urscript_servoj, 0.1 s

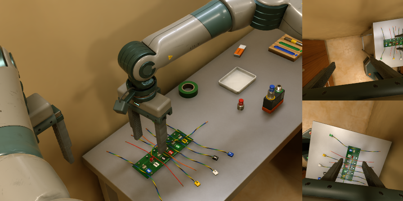R joints 105 -6 -99 74 -73 84 -18, 584 163 86, -1 0 -100, 99 10 -1, 70. L joints -27 131 31 91 125 -87 21, 559 463 256, 0 0 -100, 0 -100 0, 128. Torso joints 615. Camera 39 591 869, 57 -47 -68, -69 -71 -9
servoj([1.8255, -0.1078, -1.7282, 1.2909, -1.2740, 1.4683, -0.3127]) # right
rq_move(116) # right
servoj([-0.4738, 2.2806, 0.5431, 1.5905, 2.1872, -1.5149, 0.3605]) # left
rq_move(0) # left
set_torso([0.615])

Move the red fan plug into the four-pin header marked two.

servoj([1.8075, -0.1170, -1.7488, 1.2943, -1.2872, 1.4351, -0.1995]) # right
